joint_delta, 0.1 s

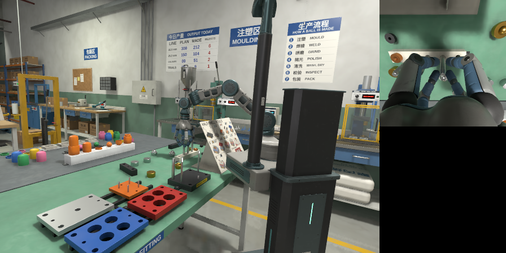R joints 22 -80 42 75 0 63 -30, 463 342 900, 0 -1 -100, 4 100 -1, 27, tips 0 -23 157, 23 0 157, 0 23 157, -23 0 157. Torso joints 579. Base. Camera -813 650 1207, 96 -26 -15, -25 -97 5

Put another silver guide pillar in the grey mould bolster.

R502498514507500477501501t500500500i500500500m500500500r500500500 B500500500
